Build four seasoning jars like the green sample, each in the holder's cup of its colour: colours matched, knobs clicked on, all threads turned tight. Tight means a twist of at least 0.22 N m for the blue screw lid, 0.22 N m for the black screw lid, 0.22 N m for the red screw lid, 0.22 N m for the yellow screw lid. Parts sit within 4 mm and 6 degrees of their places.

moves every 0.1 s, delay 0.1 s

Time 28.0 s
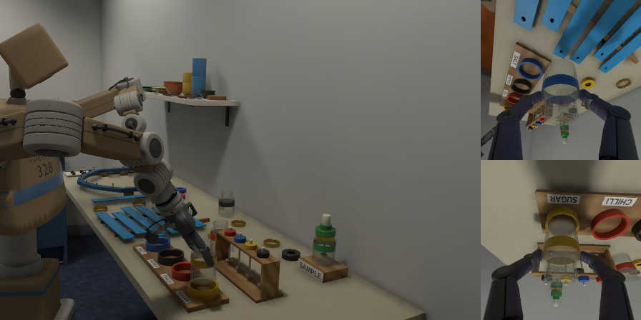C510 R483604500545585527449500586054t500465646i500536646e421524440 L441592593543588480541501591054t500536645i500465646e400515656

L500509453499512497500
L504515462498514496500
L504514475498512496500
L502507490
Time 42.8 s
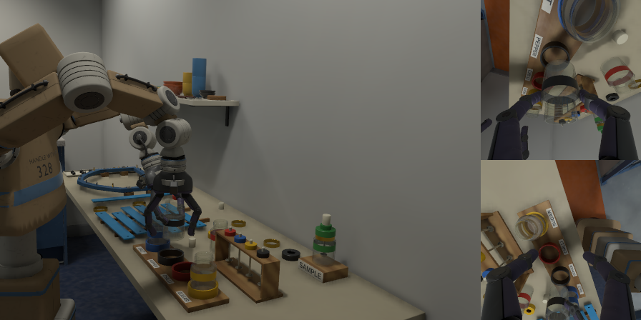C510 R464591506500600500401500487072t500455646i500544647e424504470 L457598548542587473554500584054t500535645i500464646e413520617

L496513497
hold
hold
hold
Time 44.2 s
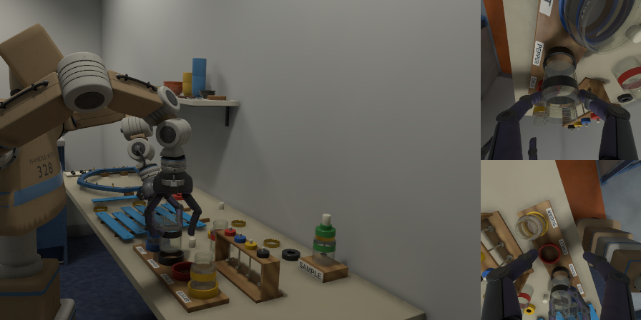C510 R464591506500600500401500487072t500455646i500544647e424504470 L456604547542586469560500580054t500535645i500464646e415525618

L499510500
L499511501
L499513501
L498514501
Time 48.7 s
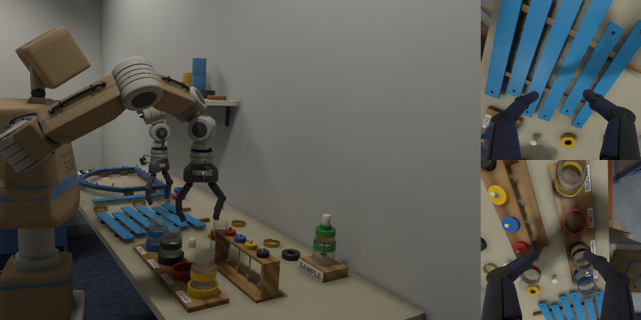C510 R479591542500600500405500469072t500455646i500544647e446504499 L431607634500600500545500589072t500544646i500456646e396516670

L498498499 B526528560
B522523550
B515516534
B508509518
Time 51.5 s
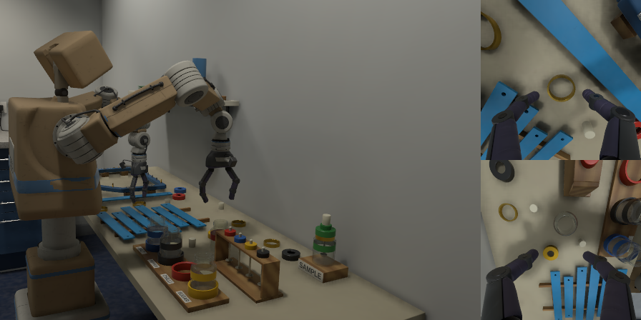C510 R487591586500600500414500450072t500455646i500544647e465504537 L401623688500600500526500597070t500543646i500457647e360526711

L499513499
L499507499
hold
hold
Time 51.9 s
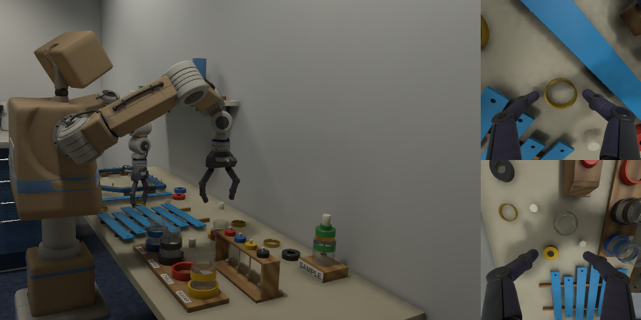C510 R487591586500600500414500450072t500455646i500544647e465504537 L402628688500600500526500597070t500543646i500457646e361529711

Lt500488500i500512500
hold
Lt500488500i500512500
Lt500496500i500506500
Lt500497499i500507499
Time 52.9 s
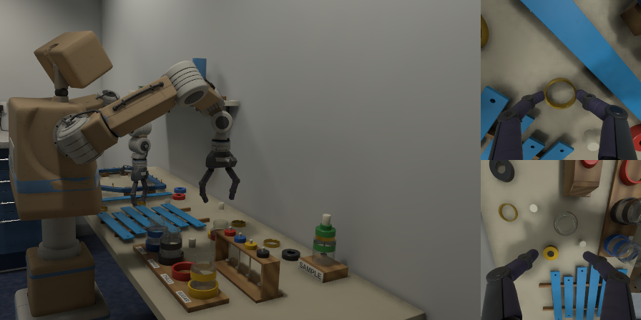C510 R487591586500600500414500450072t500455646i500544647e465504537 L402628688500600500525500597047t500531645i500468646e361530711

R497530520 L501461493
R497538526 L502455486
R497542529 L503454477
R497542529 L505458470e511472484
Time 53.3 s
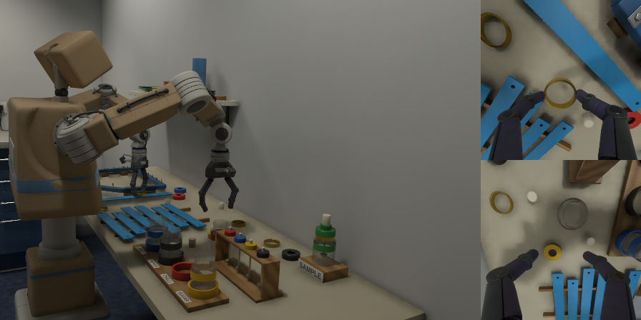C510 R486603594500600499414499450072t500455646i500544647e466512546 L402614686501600500526500597047t500531645i500468646e359522710

R497537526 L506462464e515467477
R497526518 L507466460e517467473
R498514510e499519512 L506470459e517474474
R499505503 L506475461e516482477
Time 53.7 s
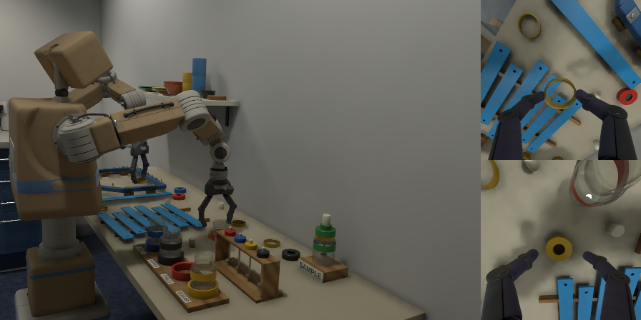C510 R485618605500600499413499450072t500455646i500544647e465524559 L405598672501600501525499597047t500531645i500468646e364508701

L504483472
L502492487
hold
hold
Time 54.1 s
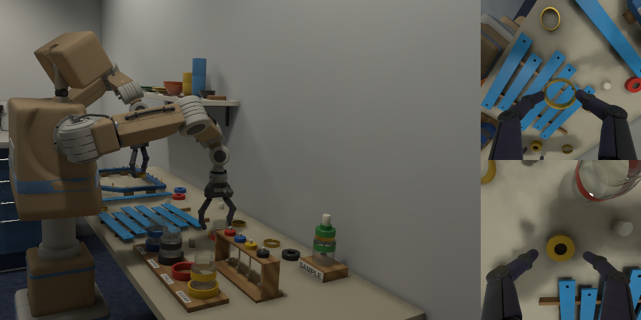C510 R485620606500600500414500450072t500455646i500544647e465527559 L408591661500600501525499597047t500531645i500468646e369503694

hold
hold
hold
R500499498
hold
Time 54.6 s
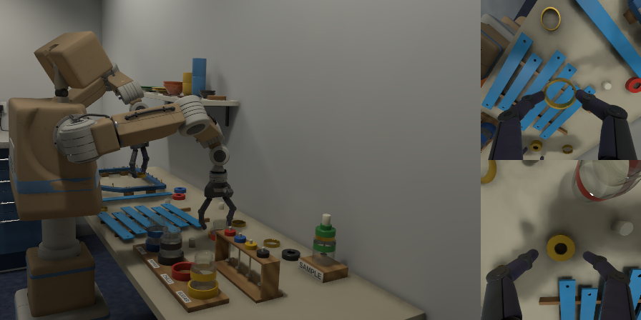C510 R485620606500600500414500450072t500455646i500544647e465526559 L408591661500600500525500597047t500531645i500468646e369503695

R499499498
hold
hold
R499506500
R498514500
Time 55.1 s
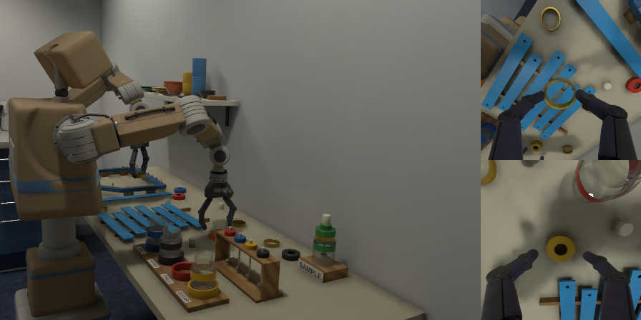C510 R485620606500600500414500450072t500455646i500544647e465526559 L408591661500600500526500597047t500531645i500468646e369503695

R498516500
R498514499
R499508499
hold
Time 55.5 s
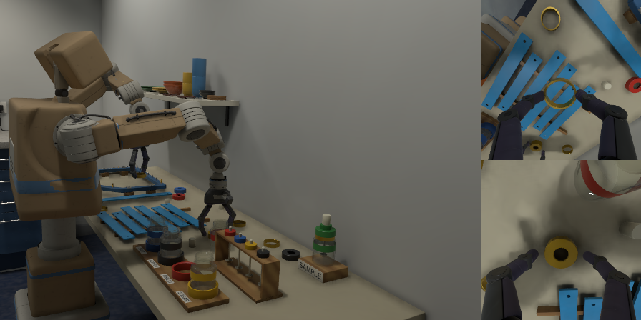C510 R485626606500600500414500450072t500455646i500544647e466531560 L408591661500600500525500597047t500531645i500468646e369503695

hold
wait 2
Rt500506500i500494500
Rt500512500i500488500
Rt500512500i500488500
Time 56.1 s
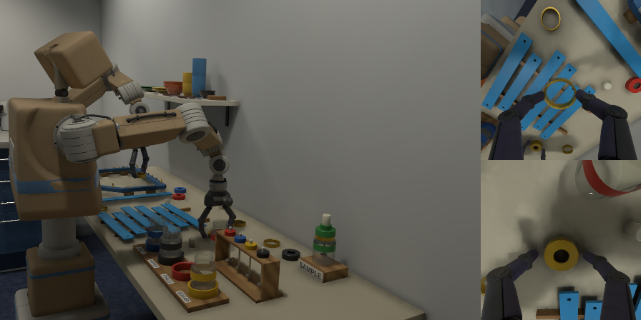C510 R485627606500600500414500450070t500456646i500543647e466531561 L408591661500600500526500597047t500531645i500468646e369503695

Rt500511500i500489500
Rt500506499i500490498
Rt500514496i500477494
Rt500523492i500464487
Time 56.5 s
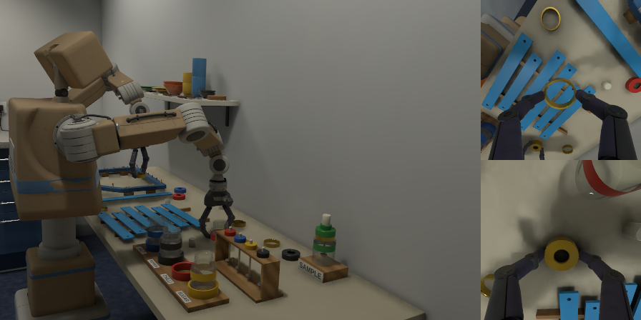C510 R485627606500600500414500450052t500467646i500535647e466531560 L408591661500600500526500597047t500531645i500468646e369503695

Rt500524493
R498496499500498500500t500525492i500463487
R498486498500492500500t500524493
R499474498501484500500
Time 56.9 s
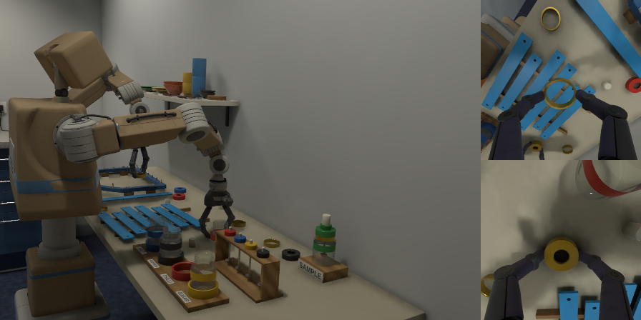C510 R485627606500600500414500449049t500468645i500533646e466531560 L408591661500600500526500597047t500531645i500468646e369503695

R499468497501471500500e497479497 L499498499501500500500
R498468495500460500500e496479497
R497469493500454500500e497480494
R497471491500454500500e497480492
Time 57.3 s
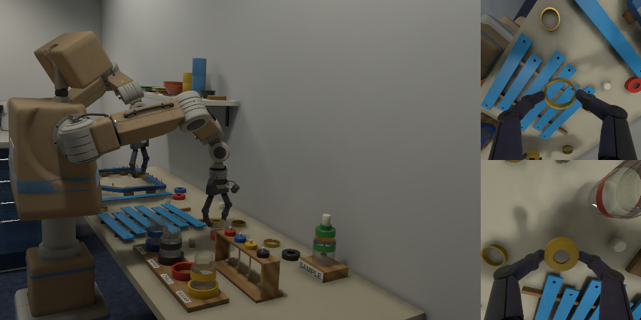C510 R485615606500600501441501420049t500468645i500533646e465522558 L408591661500600501526499597047t500531645i500468646e369502694

R496472488500454500500e497479490
R496474485500455500500e498481487
R495474483500454500500e497481485
R494475481500454500500e498483483
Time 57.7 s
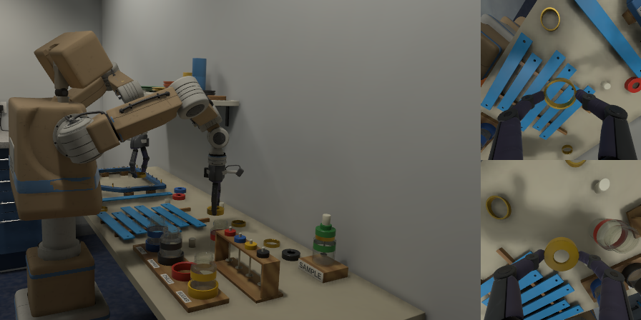C510 R484603601500600501504501400049t500468645i500533646e464513552 L408591661500600501526499597047t500531645i500468646e369502694

R494477478499454500500e498483481
R493478476500454500500e497482479
R493480473500455500500e498486475
R492481471500454500500e497487474
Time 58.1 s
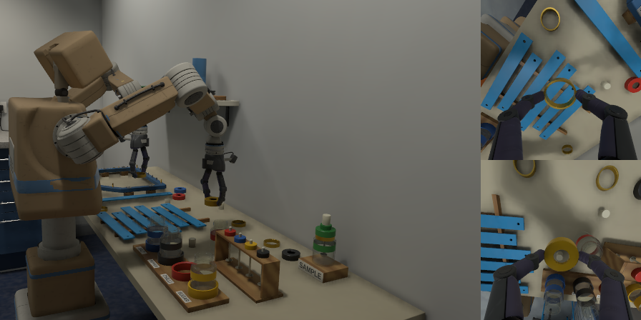C510 R482594592500600501566500425049t500468645i500533646e463504542 L408591661500600501526499597047t500531645i500468646e369502694

R491481468499453500500
R490482467499454500500
R491485469499460500500
R493489474500468500500e489486481
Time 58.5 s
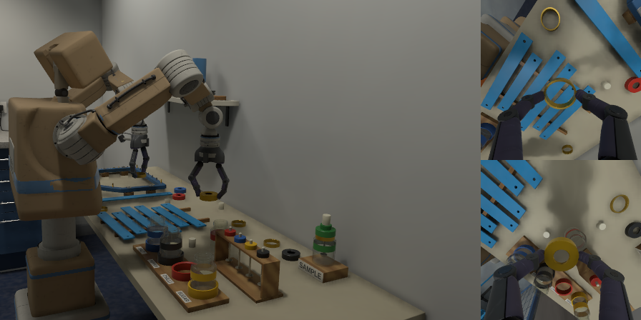C510 R479586579501600501599500483049t500468645i500533646e461497528 L408591661500600501526499597047t500531645i500468646e369503694

R495494484500481501500e491490491
R497497494499493501500
R499498500
hold
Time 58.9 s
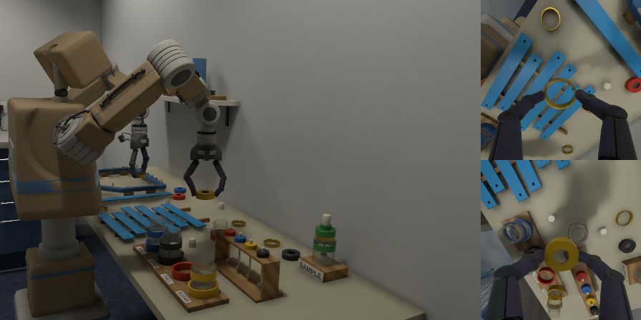C510 R477584572500600501599500513049t500468645i500533646e458493522 L408591661500600501525499597047t500531645i500468646e369503694

R499499500500500500500
hold
L498499499
hold
hold
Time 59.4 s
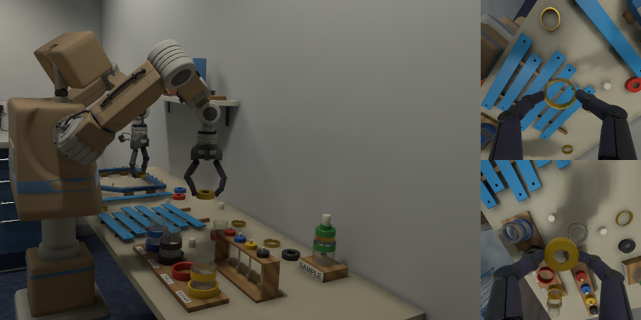C510 R478584572500600500599500514049t500468645i500533646e458493523 L408591661500600501526499597047t500531645i500468646e369503694

hold
B500498498
B500490493
B499478486
L500498496 B498467478
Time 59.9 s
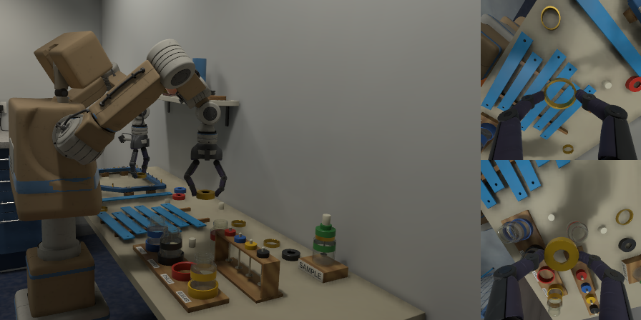C510 R478583571500600500599500513049t500468645i500533646e458493520 L409591660500600500526500596047t500531645i500468646e371503693

B497457470
B497450464
B496441459
B496436456
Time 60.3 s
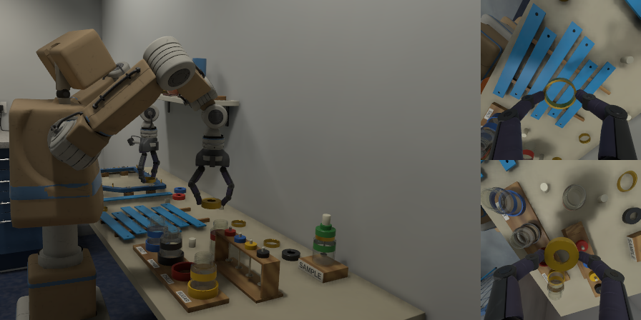C510 R484584545500600501600500504049t500468645i500533646e460493497 L423591639500600501534499594047t500531645i500468646e388502676

B495433454
L499498498 B495434453
B495434454
B496438457
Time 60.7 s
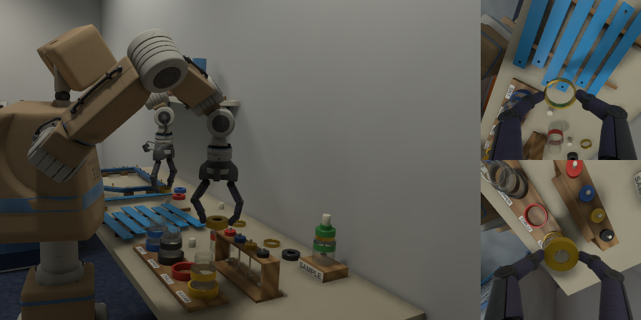C510 R490584503500600501600500491049t500468645i500533646e460493459 L442591605500600501547499588047t500531645i500468646e412503647

B496441459
B497449465
B497458471
B498469478
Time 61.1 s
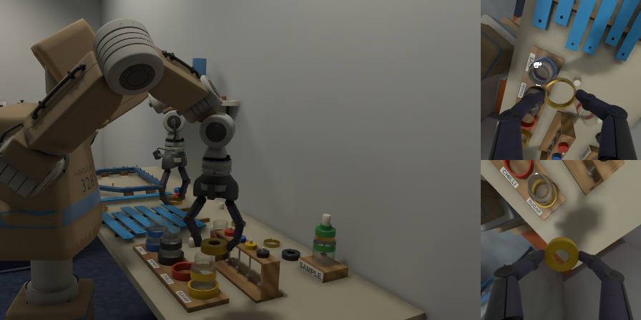C510 R491584470500600501598500480049t500468645i500533646e455493426 L454591576500600501556499583047t500531645i500468646e430502618

B499479485
B500491494
hold
hold
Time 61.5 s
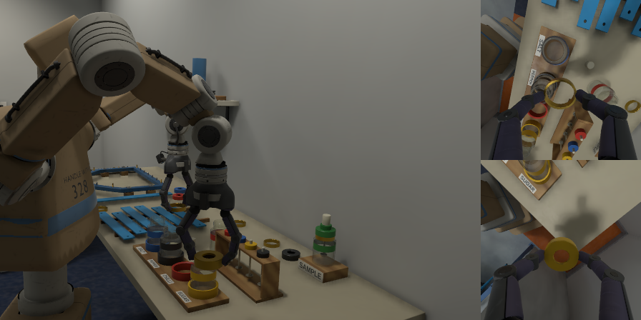C510 R489584452500600501597500475049t500468645i500533646e452493414 L458591560500600501561499580047t500531645i500468646e436503607

hold
hold
hold
hold
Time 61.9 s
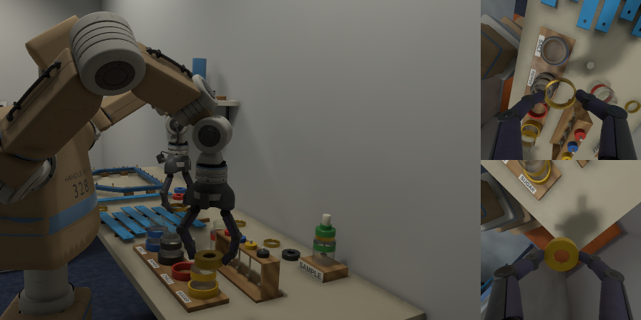C510 R489584452500600501597500475049t500468645i500533646e452493414 L459591561500600501561499580047t500531645i500468646e436503606

hold
R497498503499500500500 L496500482
R495499505 L494502465
R496499503 L494511464499500500500
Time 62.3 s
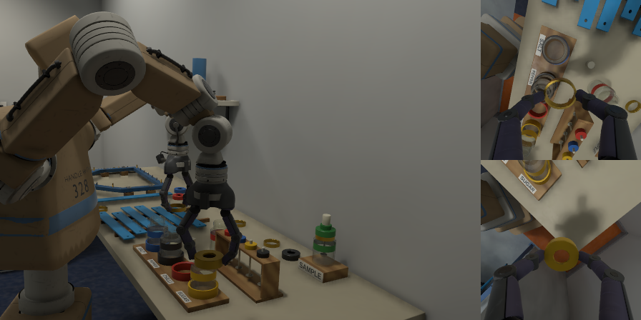C510 R489584453500600500597500475049t500468645i500533646e452493414 L458591558500600501560499580047t500531645i500468646e437502604

L495519474
L497515487
L498505496499500500500
hold
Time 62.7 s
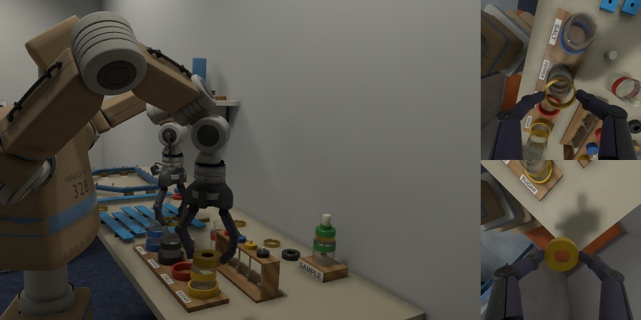C510 R489584453500600500597500475049t500468645i500533646e452493415 L457597546500600500560500580047t500531645i500468646e444506594

hold
L499499501
hold
hold
R498499501
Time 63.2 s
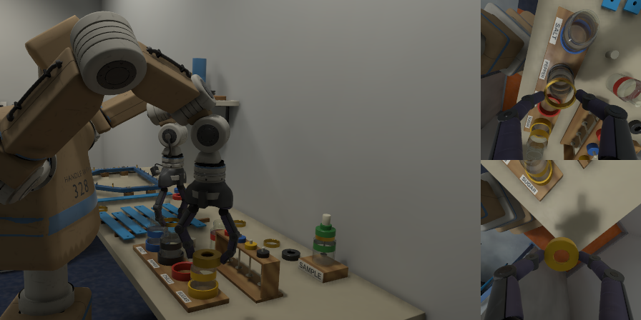C510 R489584453500600500597500475049t500468645i500533646e452493415 L457598546500600500560500580047t500531645i500468646e444506595

hold
hold
hold
L498503501
L498507501
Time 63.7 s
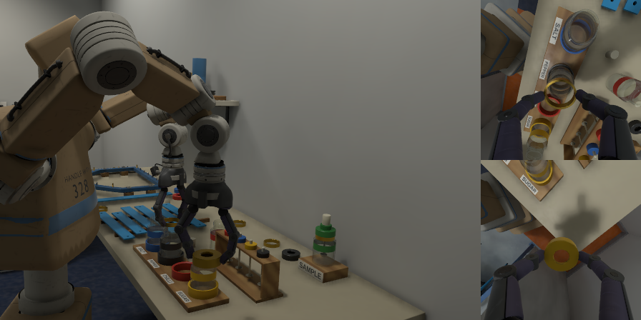C510 R488584454500600500597500475049t500468645i500533646e452493415 L457598546500600499560500580047t500531645i500468646e444506595

L499511501
L499513500
L499515500
L498514501
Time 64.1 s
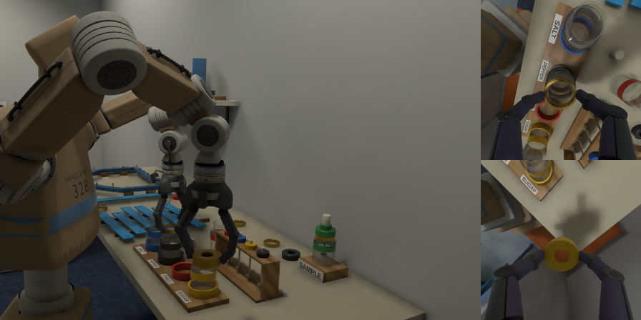C510 R488584454500600500597500475049t500468645i500533646e452493415 L457603546500600499560501580047t500531645i500468646e446509595

L498509501
hold
hold
L499499500t500481495i500527493
Lt500494499i500510499
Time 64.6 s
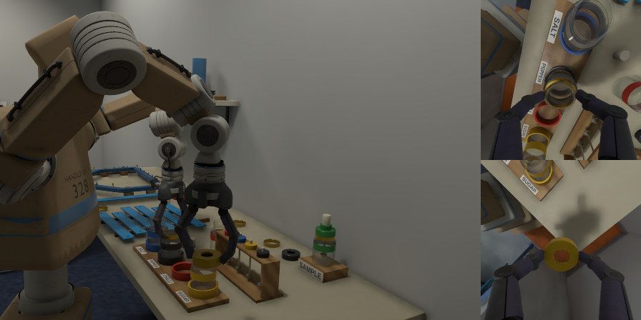C510 R488584454500600500597500475049t500468645i500533646e452493415 L457606546500600500560500580047t500531645i500467646e447512594

L499498500t500501500i500499500
L499496501t500503500i500497500
L499484501t500505500i500496500e493487500
L501470502500499499500t500511500i500490500e488479504
L512466508498496494500i500493500e485481513
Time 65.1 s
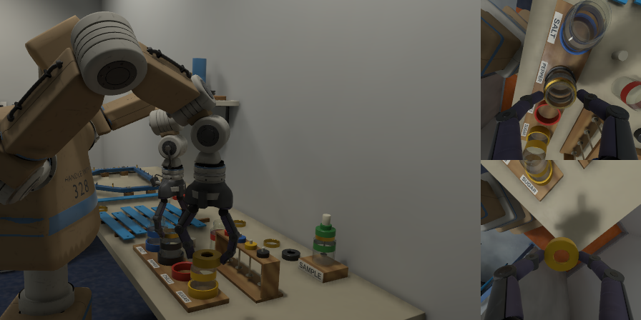C510 R489584454500600500597500475049t500468645i500533646e452493415 L457604547500600500560500580054t500534646i500464646e446510594

L526471516497493490500t500506500
L537483523497492490500
L543495525497494492500
L545502527497495493500
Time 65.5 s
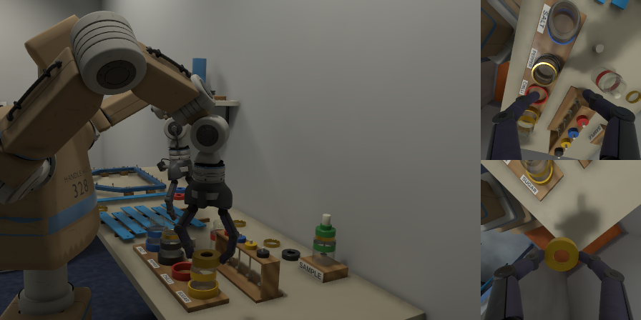C510 R488584454500600500597500475049t500468645i500533646e452493415 L467593552511599497553497584069t500543646i500457646e440504601

L545505527498496494500
L544507527498496494500e502512509
L543508527498495493500e502512508
L542509529497495492500e502515510
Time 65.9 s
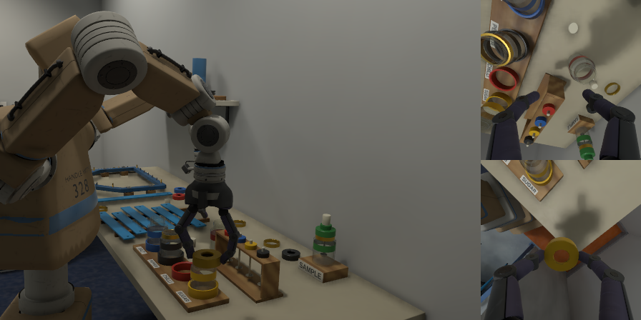C510 R488584454500600500597500475049t500468645i500533646e452493415 L486595564519598494547496588069t500543646i500457646e439509608

L541510532497495492500
L538511535496494492500
L535513537496494491500
L531516538496494490500
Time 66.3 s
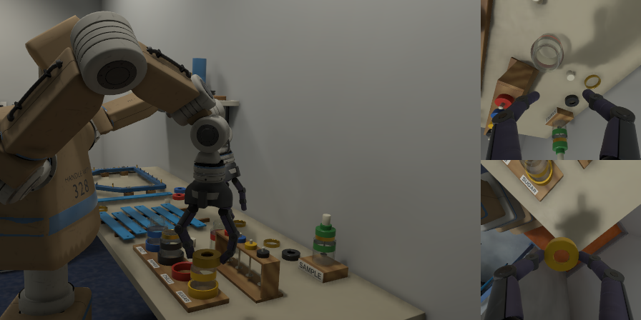C510 R488584454500600500597500475049t500468645i500533646e452493415 L504599578530595491540496592069t500543646i500457646e439516613

L528521537495493490500
L528529530495493491500
L528534520495494491500
L525536509496495492500
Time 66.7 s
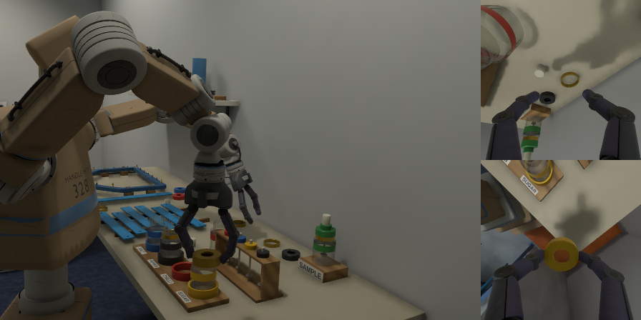C510 R488584454500600500597500475049t500468645i500533646e452493415 L517608593542590489531498595069t500543646i500457646e438526620

L520533501496496493500
L511519497
L502506497
hold
